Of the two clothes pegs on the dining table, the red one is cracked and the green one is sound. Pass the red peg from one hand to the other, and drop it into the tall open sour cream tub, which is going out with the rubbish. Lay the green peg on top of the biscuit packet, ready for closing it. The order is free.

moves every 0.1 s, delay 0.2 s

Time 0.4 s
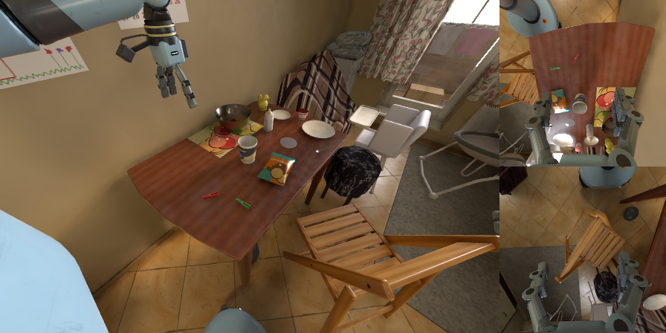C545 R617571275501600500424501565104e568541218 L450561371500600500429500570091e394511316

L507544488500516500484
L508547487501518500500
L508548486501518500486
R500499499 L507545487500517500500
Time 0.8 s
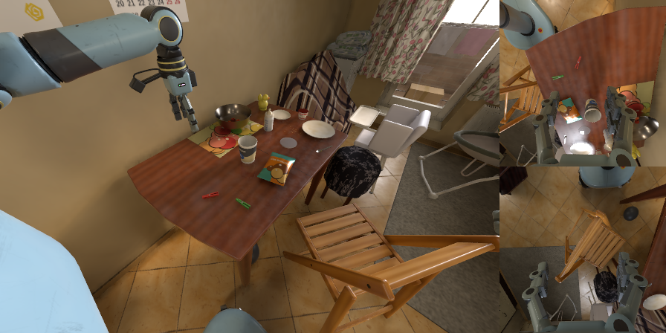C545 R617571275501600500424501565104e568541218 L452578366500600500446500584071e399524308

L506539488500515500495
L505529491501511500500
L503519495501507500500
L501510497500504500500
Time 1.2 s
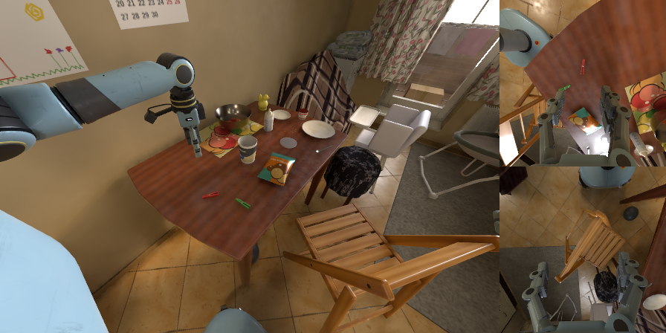C545 R617571275501600500424501565104e568541218 L455596361500600500467500594061e405534301

hold
hold
hold
hold
R500501500 L500500500
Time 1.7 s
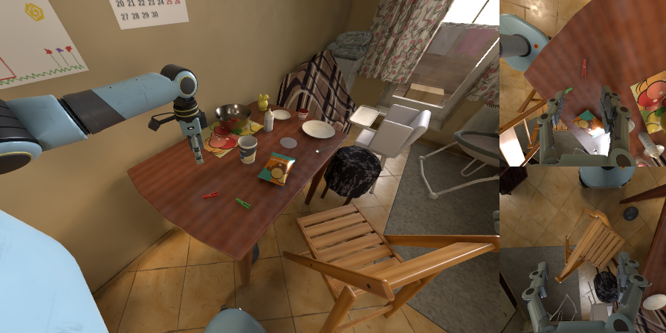C545 R617571275501600500424501565104e568541218 L455598361500600500469500595061e406535300

R500504500e500504500 L500503500e500504500
R500509500e500510500 L500509500e499509500
R500515500e500516500 L500515499e499515500
R500520500e500520500 L500520500e500520499
R499524499e499522499 L500524500e501523499
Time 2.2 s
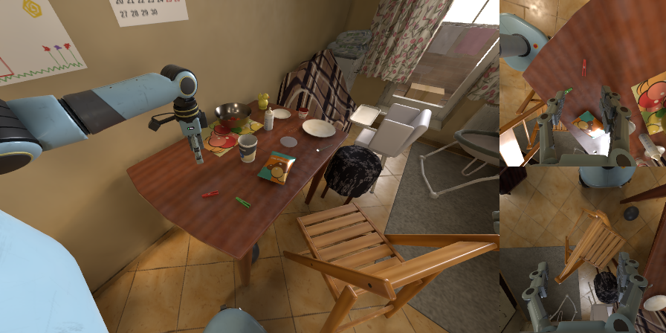C545 R617571275501600500424501565104e568541218 L455598361500600500469500595061e406535300

R499525499e499523499 L500525500e501523498
R500524500e499522499 L500524499e501522499
R500522500e500521500 L500522499e500521499
R500521500e500521500 L500520500e500520500
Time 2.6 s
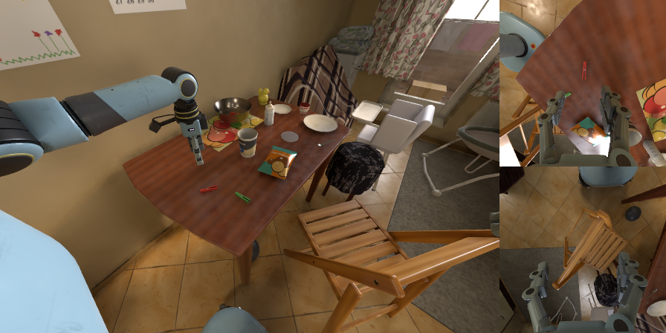C545 R617573275501600500424501565104e567540218 L455600361500600500469500595061e406535299

R500519500e500521500 L500518500e499520500
R500519500e500521500 L500519500e499520500
R500519500e500521500 L500520500e499520500
R500521499e500521499 L500522500e500521500
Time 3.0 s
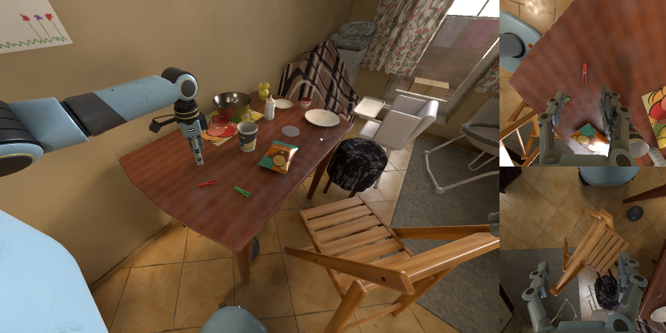C545 R617573275501600500424501565104e567540218 L455599361500600500469500595061e406535299

R500521499e500521499 L500520500e499520500
R500521500e500521500 L500520499e499520500
R500520500e500521500 L500519499e499520500
R500521500e500521500 L500520500e499520500
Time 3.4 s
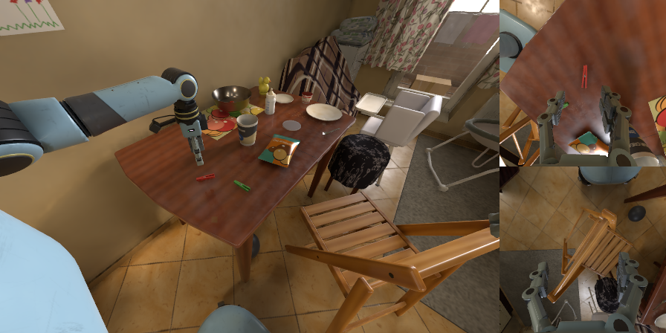C545 R617573275501600500424501565104e567541218 L455599361500600500469500595061e406536299

R500521499e500521500 L500519500e499520500
R500518499e500521500 L500516500e498518501
R499511499e501517501 L500511500e496514502
R499504500
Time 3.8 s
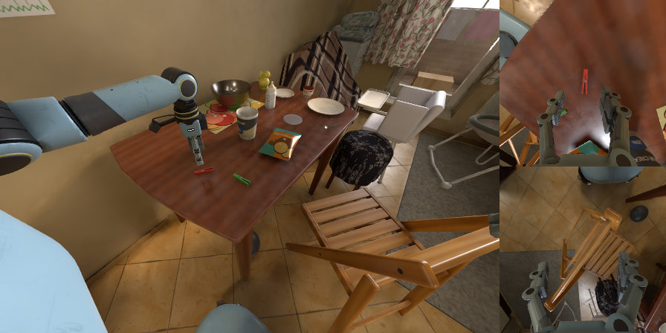C545 R616572275501600500424501565104e567540218 L455598361500600500469500595061e406534299

hold
hold
R500501499
hold
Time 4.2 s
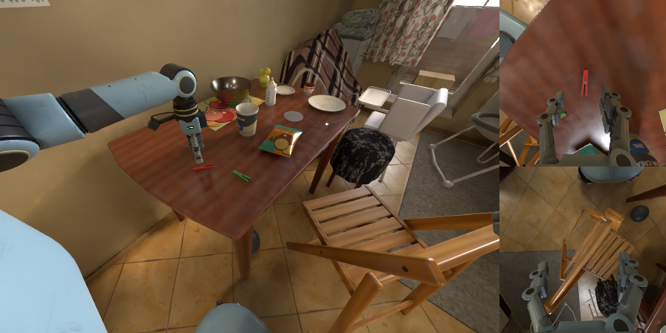C545 R616572275501600500424501565104e567541218 L455597361500600500469500595061e405535300

L500501500500500500494
L502505500
L505512502500500500484
L508521504
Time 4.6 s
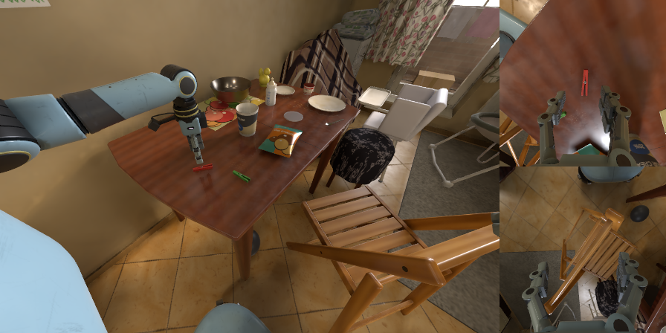C545 R616572275501600500424501565104e567541218 L455598361500600500469500595055e406536300

L509528505501501499490
L508529504
L506525503
L504517501
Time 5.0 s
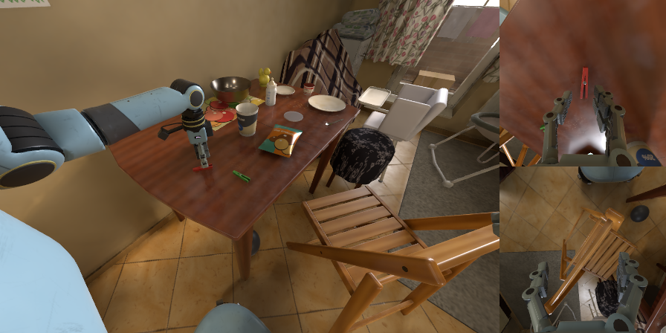C545 R616572275501600500424501565104e567541218 L458609363501600500470500595038e415541298

R500500500 L501509500
hold
L500501500
L500500500
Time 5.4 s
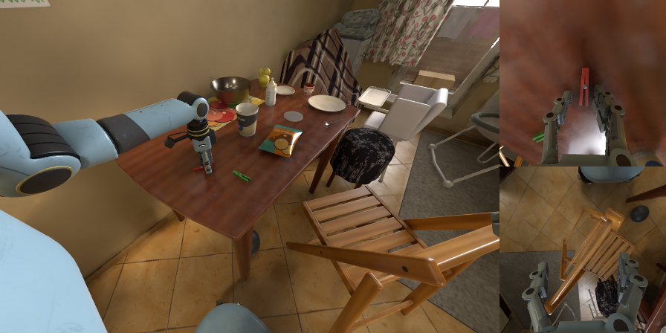C545 R616572275501600500424501565104e567541218 L459614363501600500470500595038e418542297

hold
L500500500500500500462
hold
hold
hold
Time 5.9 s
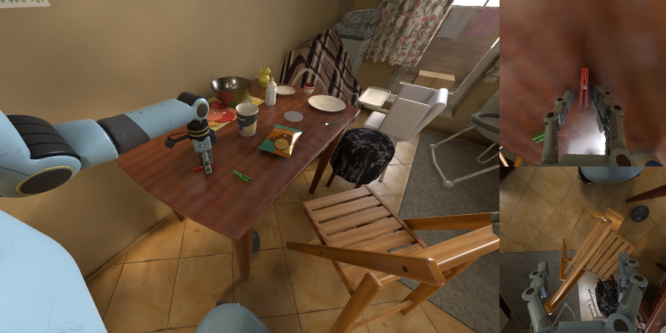C545 R616572275501600500424501565104e567541218 L459615363500600500470500595026e418542297

hold
hold
hold
R500499503501500502500 L500496499
R501498508502501504495 L500491499
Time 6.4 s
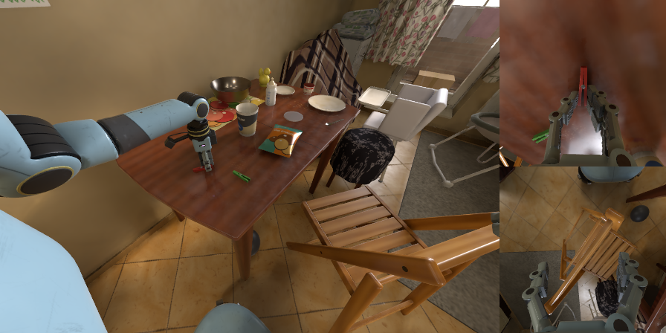C545 R616572275501600500424501565104e567541218 L459615363500600500470500595014e418542297

R502497514503502507500 L502484498499500500500
R502497519504503510492 L506479496497499499500
R501495524506504512500 L514477492493496498500
R499494526508504514494 L522477488490495497500
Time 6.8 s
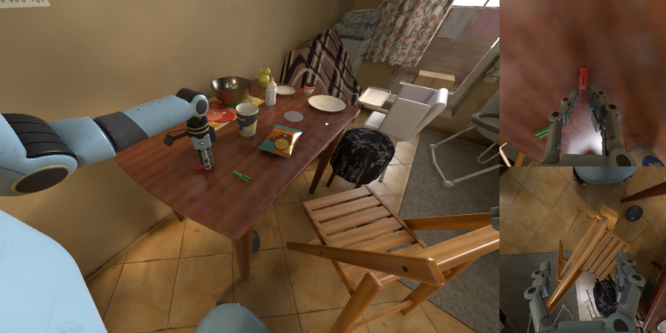C545 R617571279493600503425492566097e572537221 L460610363501600500470501595014e416541298

R496493526508505516500 L531480485487494496500
R495493523508505516495 L536483482484492495500
R494493521508505516500 L538484480483491494500
R491493520508505516494 L539483479484492494500
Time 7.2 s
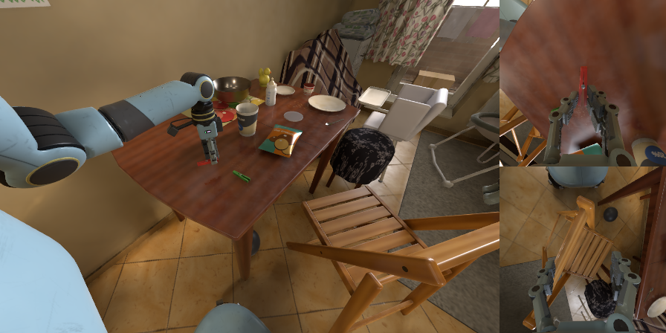C545 R616569290472595514434470569086e580529225 L471601357506599484462517591014e424542302

R489493517509505516500 L539483480484492494500
R489493515509505516494 L538483480483491494500
R487492513508505516500 L538483480483491494500
R485492511508505516495 L538483481484492494500
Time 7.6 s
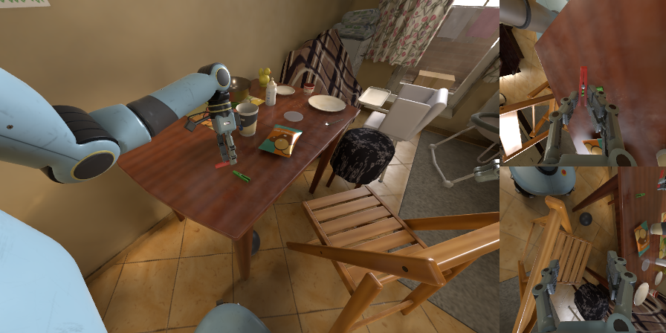C545 R612566298452583527449448568076e585525226 L487594349518591463453541578014e434542305

R483493508508505516500 L538483481484492495500
R482493506508505516494 L538483480484492495500
R480493504508505517500 L538483480484492494500
R478492502508504517494 L538483481484491494500
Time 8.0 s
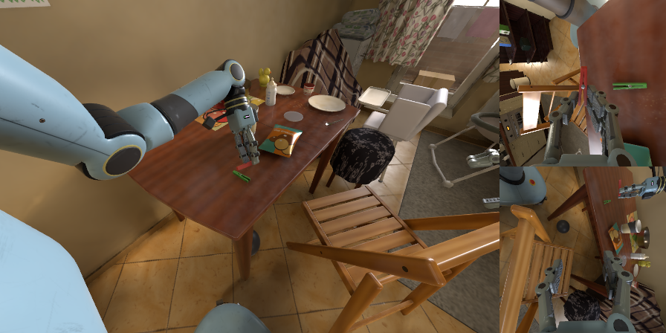C545 R604563303435563541471429564063e585527224 L506586339532576443448564557014e445542305

R476492499508504516500 L537483482484491494500
R475492497508505516495 L537482482484491494500
R473492495508505516500 L538482482484491494500
R472492493508504517494 L538483481484491494500
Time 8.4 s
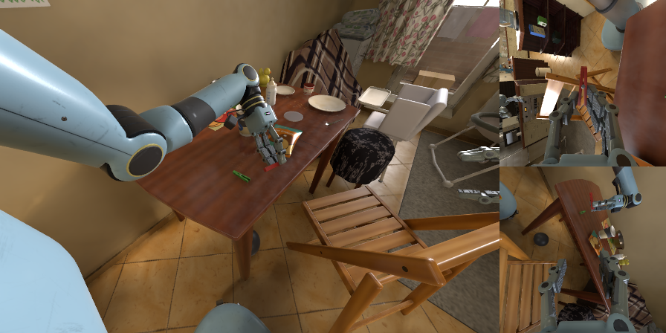C545 R595560304426544551491418557055e581534217 L520579332544560433448578535014e452543304

R470493491508504517500 L537483481484491494500
R468493489508505516496 L537483482484491495500
R469493488507504515500 L537483483485491495500
R473494488506503513500 L538482483485491494500
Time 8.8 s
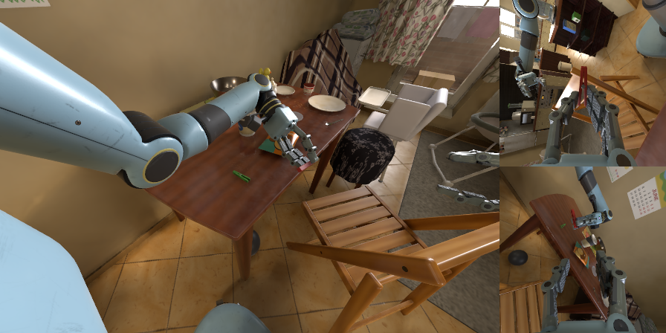C545 R583557301422519560515413547045e571544208 L537572324558539428452587508014e460544300

R480496490505502509500 L538483483484491494500
R487497493503501506500 L537483483484491494500
R493498496 L533484484486492495500
L528487487488493496500
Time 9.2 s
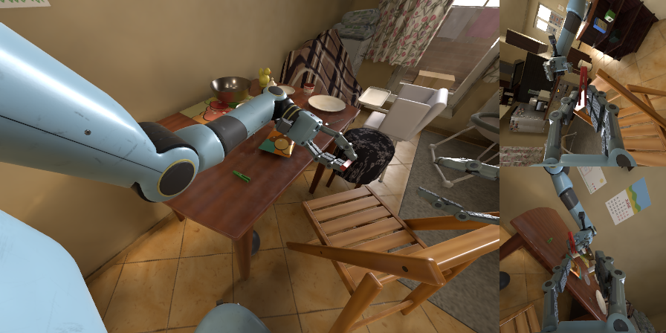C545 R573555296424502565531413539043e562549201 L554564316569516429460590481014e467545294

L520491491491495497500
L513495494494497498500
L506497497
L501499499500499500500
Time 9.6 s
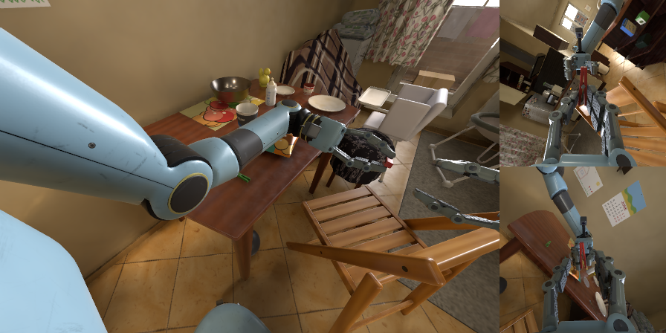C545 R571554296424500564532414539043e562550200 L565559312575501434467587463014e471545290

hold
hold
R496499502
R492498505501500500500
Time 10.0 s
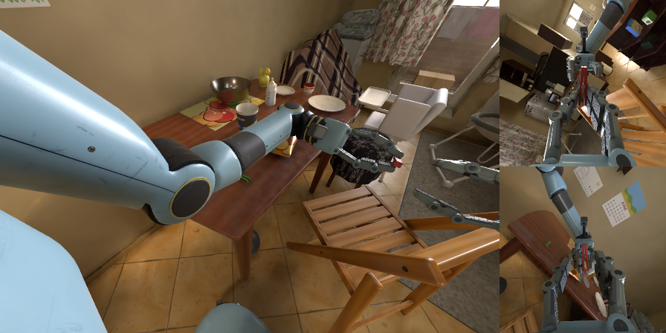C545 R572554296423500564532414539043e562550200 L566559311576500435468587462014e471546289

R487497509
R484497511
R483497512501500499500
R485499512
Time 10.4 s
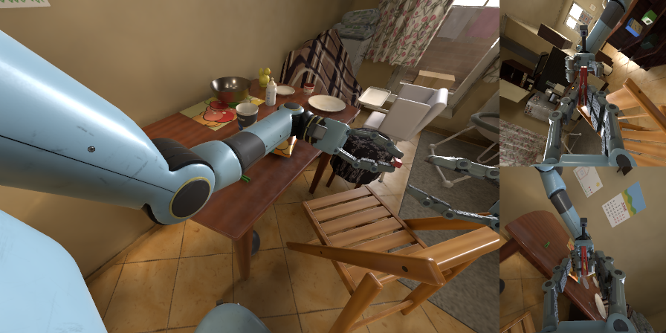C545 R567554299423500564532413538043e558550203 L566559311576500435468587462014e471546289

R489499509
R493499505
hold
R499500500
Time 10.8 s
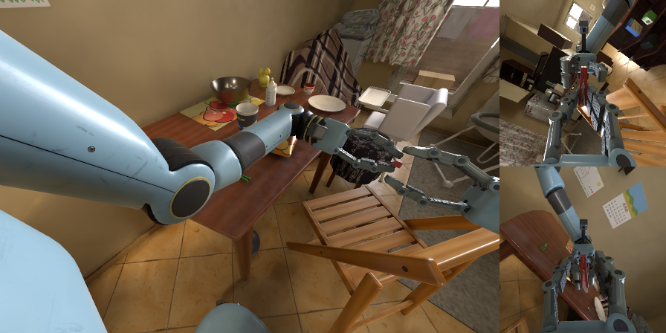C545 R562553303423500564531413537043e554550206 L566559311576500435468587462014e471546289

R500500500500500500460
R500500500500500500460
R500499500500500500460
R500499499500500500465
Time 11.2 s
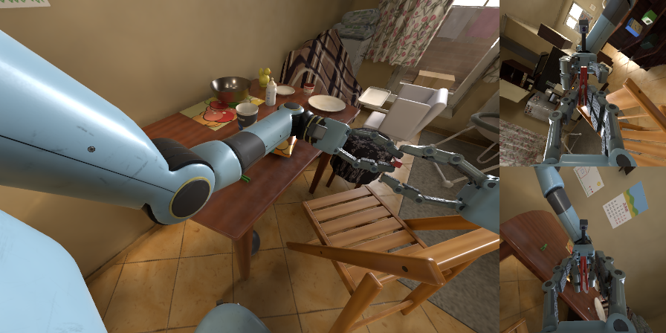C545 R561553304424500564532413537040e554550206 L566559311576500435468587462014e471546289

hold
hold
hold
hold
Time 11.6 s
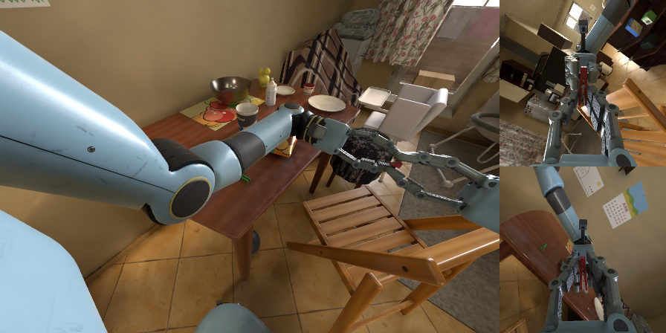C545 R561553304424500564532413537014e554550206 L566559311576500435468587462014e471546289

hold
hold
L500499500500500500524
hold
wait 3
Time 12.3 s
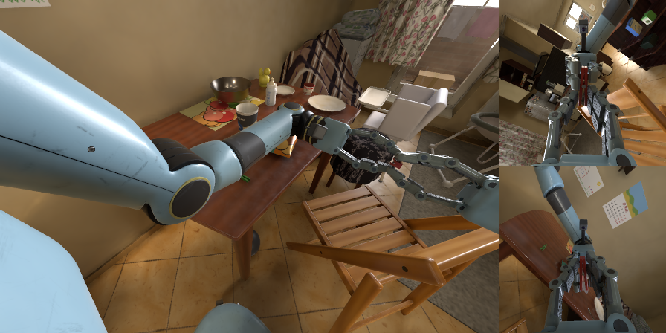C545 R561553303424500564532413537014e554550206 L566559311576500435468587462027e471546289

hold
L497500502
L493500505
L486501511
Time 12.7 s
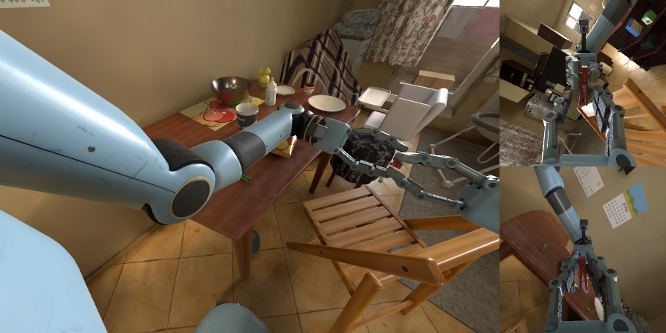C545 R561553303424500564532413537014e554550206 L565559311576500435467587462038e471546289

R499500500 L479501517500499501500
L475503520500497504500
L473507519501496508500
R500499500 L474510517502494511503
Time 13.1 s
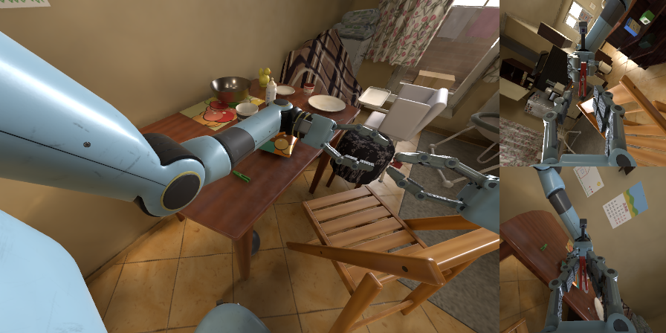C545 R561553303424500564532413537014e554550206 L557560318577503437466586462038e465546293

R500499500499500501500 L476513514502492514500
R500499502497500502500 L478515512502491516504
R501498505495500504500 L479515512502491517500
R502497508492500506500 L479515512502491517500
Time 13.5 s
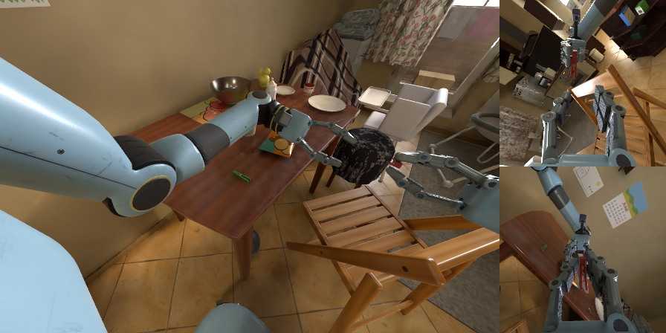C545 R561553304423500564533414539014e554550206 L547565325581521446453579460043e453549293

R503496511489500509500 L479516511502491516500
R503495513488500511500 L479516511503491516504
R503495514486500512500 L478515512503491516500
R504495515486500512500 L478515512502491517500
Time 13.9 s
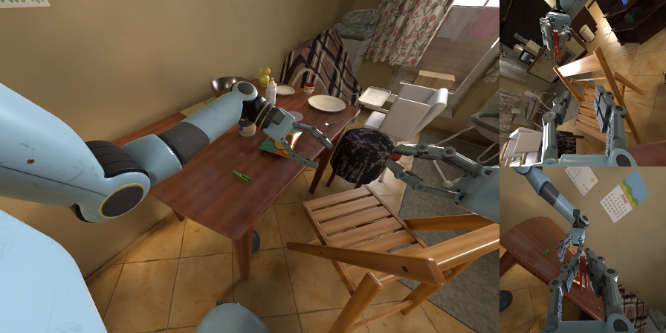C545 R563552309423500564543426551014e556548211 L537572330580543458440567455047e443549292

R504495514486501511500 L478515511502491517500
R503495514485501511500 L478515511502491516503
R503495514486500512500 L477515511503491516500
R503495515486500512500 L477515511503491517500
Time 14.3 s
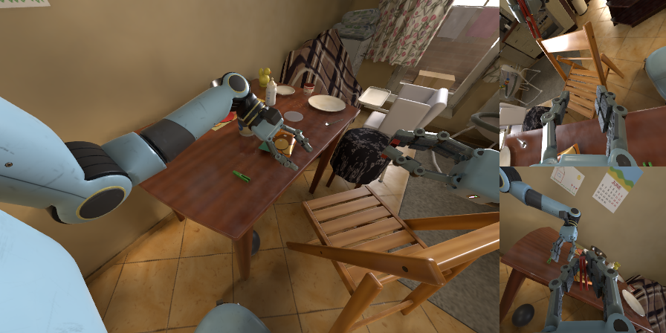C545 R564550315424500565555447565014e558545216 L527579335571563470432552448050e437549291

R504495515486500512500 L478515512502491517500
R504495514486500512500 L478514512502491517504
R504495514485500512500 L477515511502491517500
R503495513486500511500 L477514511503491517500
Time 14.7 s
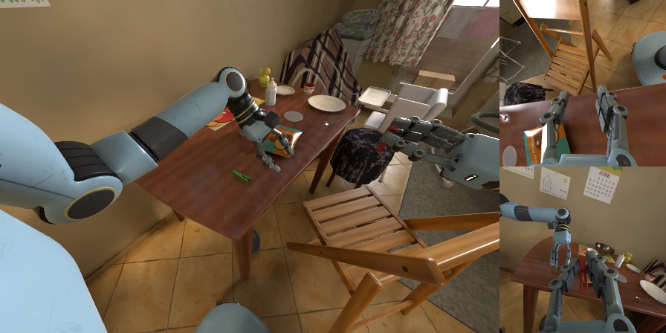C545 R566548321423499564562473574014e561541222 L517585340556581482429536440054e435549291

R502495512488500509500 L476514511503491517500
R502496509491501507500 L477514511502491517503
R502497506494501505500 L477514511502491517500
R501499503497500503500 L477513510502492517500
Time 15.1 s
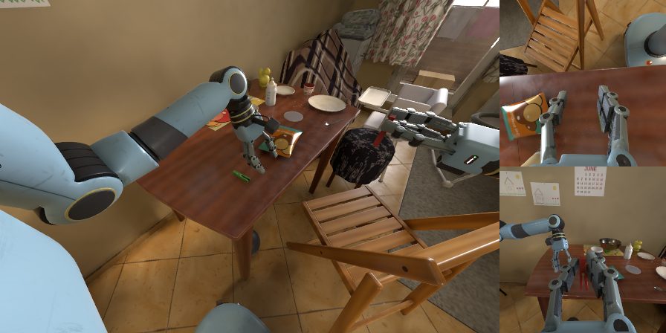C545 R567546327424500565565496576014e563538227 L507592345536593491430521431057e436549291

R500499501499500501500 L477513510502492517500
L478513510502492516503
L480511509502492515500
L485509506502494512500
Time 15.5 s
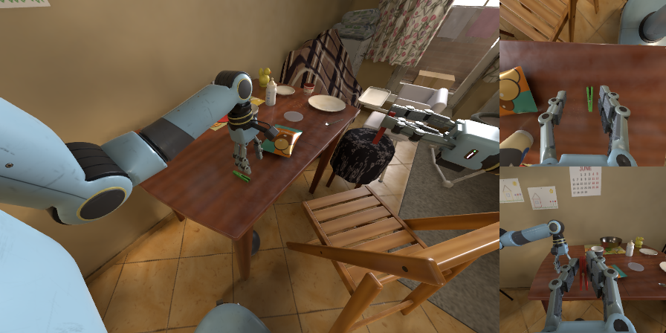C545 R567546328424500565565500576014e563537227 L497598350513599497436507423060e439549291

L491506504502496508500
L495503502501498504500
hold
L499500499
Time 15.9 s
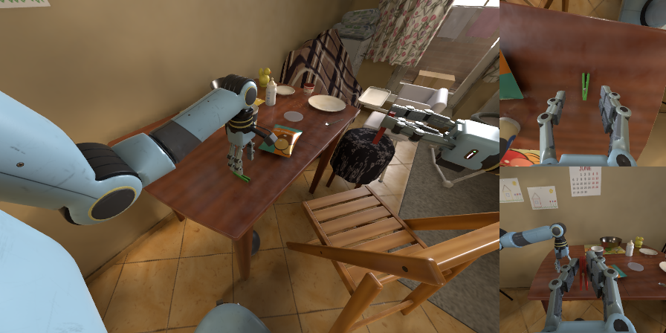C545 R567546328424500565565500576014e563537227 L492601353501600500441501419060e442550291

hold
hold
L499505500500500500494
R500500500 L498511500500500500484
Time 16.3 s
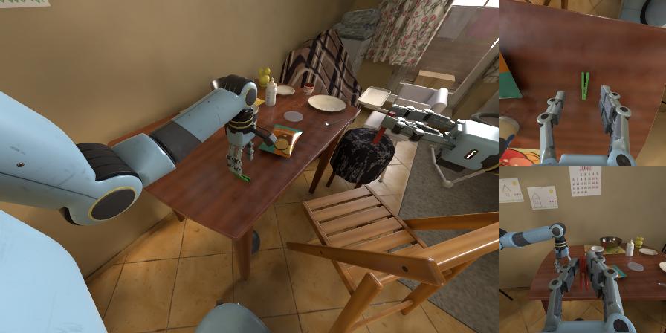C545 R567546328424500565565500576014e563537227 L492601352501600500441501419060e442550291

L496517500
L496521500500501500485
L496522499
L498519499
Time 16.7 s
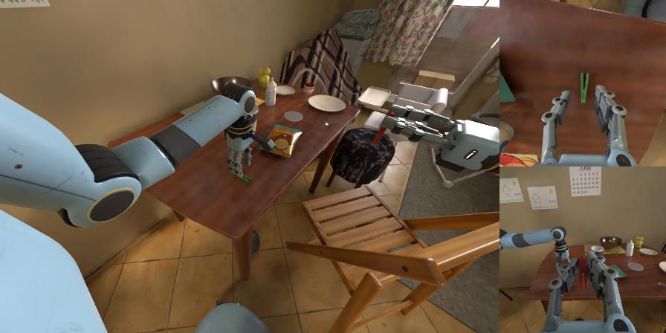C545 R567546328424500565565500576014e564537227 L490609352500600500441500420038e442550290

L499512500
L500506500
L500502500
hold
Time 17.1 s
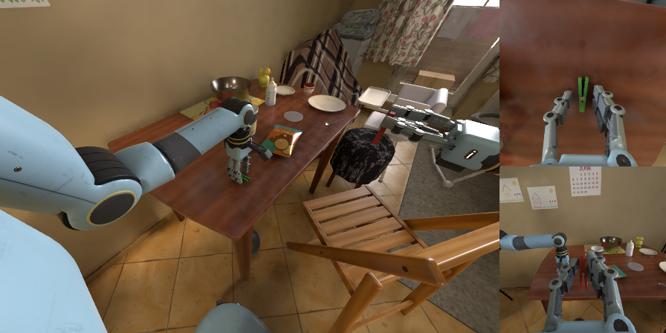C545 R567546328424500565565500576014e564537227 L490614352500600500440500420038e443550290

hold
hold
L500500500500500500462
hold
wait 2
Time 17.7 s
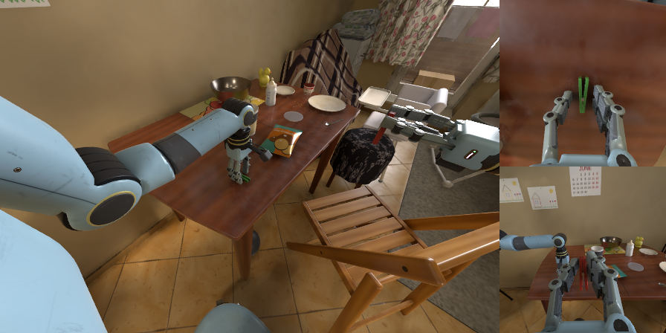C545 R567546328424500565565500576014e564537227 L490614352500600500440500420036e443550290

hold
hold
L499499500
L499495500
